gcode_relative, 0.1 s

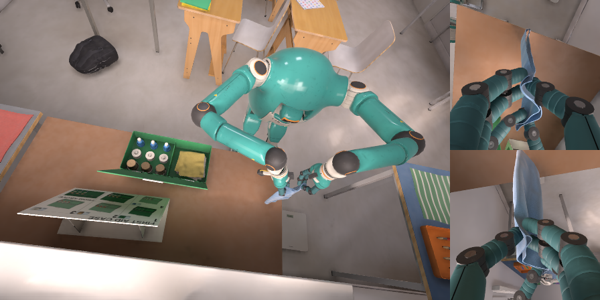R 529 -47 273, 7 52 -85, -99 12 0, 0, tips 0 -10 147, 12 5 148, -12 6 148. L 511 26 291, 0 -3 -100, 96 27 0, 0, tips 0 9 146, 12 -5 147, -12 -6 148. Base. Camera 798 -401 1028, -45 12 -89, -11 98 18

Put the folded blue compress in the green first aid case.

T1 G91 G1 X-0.6 Y1.1 Z2.1 A-2.2 B0.2 C0.9 S0.6
T2 G91 G1 X1.2 Y1.4 Z-0.5 A-0.6 B0.1 C-2.2 S0.3
